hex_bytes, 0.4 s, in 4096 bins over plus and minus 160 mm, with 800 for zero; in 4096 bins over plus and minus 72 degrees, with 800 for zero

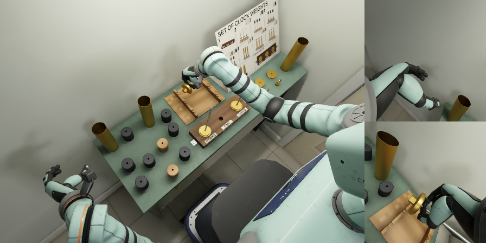R 45 698 519, 6 99 -10, -71 12 69, 0, tips 15 31 90, 16 43 91, 6 38 53. L -274 545 138, -7 64 76, 100 0 9, 58, tips 13 -4 104, 20 -74 106, 6 -74 105. Base. Camera 866, 2 89 46, 100 -2 0

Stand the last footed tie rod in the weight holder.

6DB5E66EB79466D74AFFF80080080080080080080080080080080080080080080047E800800800800800800800800800800800800
